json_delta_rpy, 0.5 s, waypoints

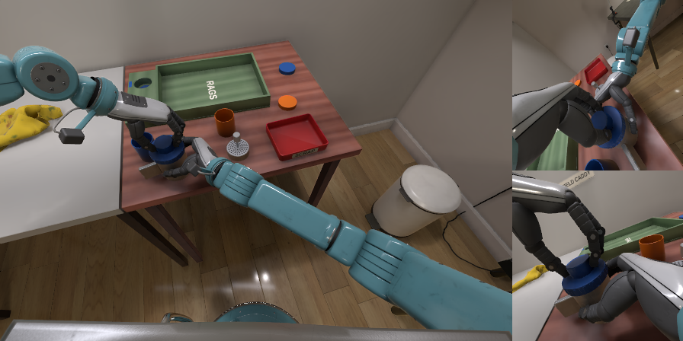R 495 213 43, 2 90 -44, 100 -2 0, 62, tips 16 8 124, 21 85 125, 4 86 125. L 492 212 109, 0 1 -100, -45 89 1, 34, tips 14 -22 124, 22 -69 125, 4 -71 125. Camera 161 1 512, 55 1 -84, 2 -100 0

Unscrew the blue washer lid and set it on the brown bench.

{"right": {"position": {"x": 0.2, "y": -0.8, "z": 0.1}, "rotation": {"roll": 0.1, "pitch": -0.1, "yaw": -0.2}, "grip": 0.49, "thumb": {"thumb_x": 2.3, "thumb_y": 34.9, "thumb_z": -7.0}, "index": {"index_x": -1.0, "index_y": -22.0, "index_z": -3.0}, "middle": {"middle_x": -0.1, "middle_y": -13.1, "middle_z": -1.0}}, "left": {"position": {"x": 0.5, "y": -0.3, "z": 0.5}, "rotation": {"roll": -0.1, "pitch": -0.3, "yaw": 39.1}, "grip": 0.20, "thumb": {"thumb_x": 2.2, "thumb_y": -18.3, "thumb_z": -4.1}, "index": {"index_x": -1.2, "index_y": 13.6, "index_z": -3.9}, "middle": {"middle_x": 0.4, "middle_y": 6.9, "middle_z": -2.0}}}
